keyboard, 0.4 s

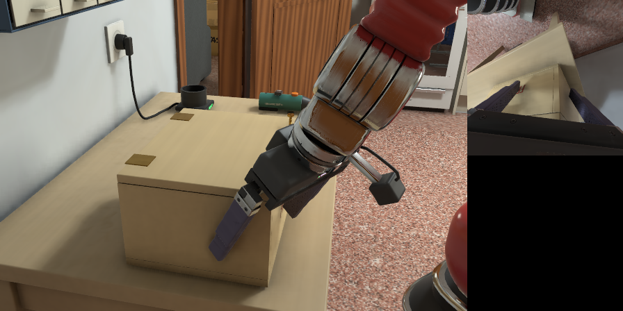R 35 357 531, -32 86 39, -74 3 -67, 128. Camera 421, 0 43 90, 100 0 0

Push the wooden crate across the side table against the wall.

> a29 f1 w40
